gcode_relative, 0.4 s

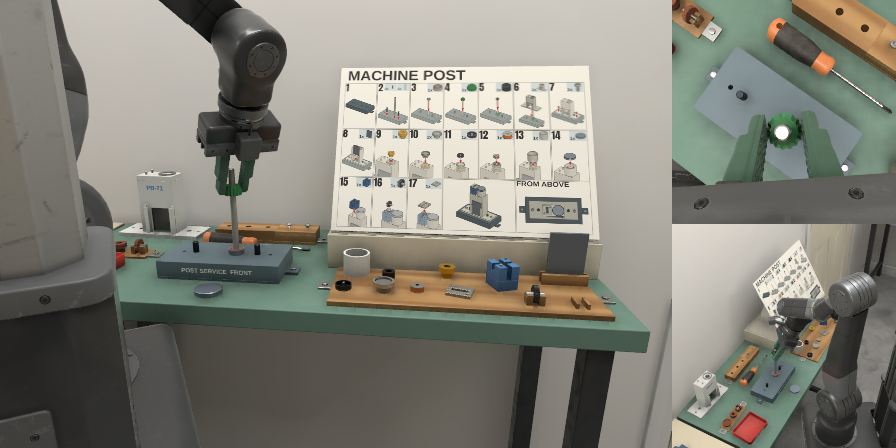R 266 -249 147, 46 7 -88, 14 -99 0, 26. Camera -490 -96 303, 88 -39 -28, -40 -91 -1

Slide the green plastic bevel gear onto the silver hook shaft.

G91 G1 X0.3 Y-0.3 Z-22.5 A0.0 B0.0 C0.0 S16.2
